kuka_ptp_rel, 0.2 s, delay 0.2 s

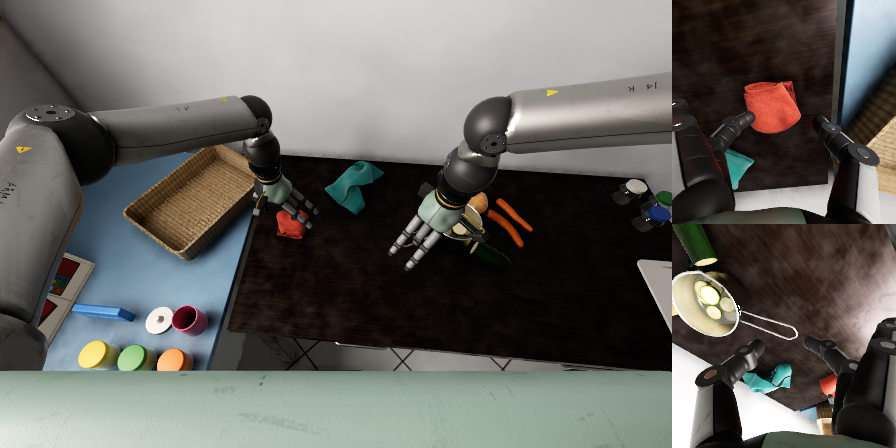R joints 106 42 -123 119 -63 -6 29, 471 -210 953, 10 0 -99, -69 72 -7, 45, tips 0 -32 145, 23 101 131, 0 31 146, -23 101 131. L joints 81 22 -106 71 -69 -2 31, 593 157 855, 0 0 -100, 32 95 0, 66, tips 0 42 145, 23 -103 129, 0 -42 147, -23 -102 129. Torso joints 812. Base. Head 0 57. Camera 126 -1 1525, 54 0 -84, 0 -100 0

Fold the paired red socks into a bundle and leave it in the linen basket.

R: PTP_REL {A1 -0.05, A2 -0.07, A3 -0.01, A4 -0.05, A5 0.02, A6 -0.03, A7 0.02}
R: GRIP(45.8)
L: PTP_REL {A1 1.00, A2 -1.38, A3 -2.67, A4 -0.42, A5 1.70, A6 1.68, A7 -11.97}
L: GRIP(102.3)
L: SET_thumb({thumb_x 0.0, thumb_y 7.2, thumb_z 0.1})
L: SET_middle({middle_x 0.0, middle_y -6.7, middle_z 0.1})
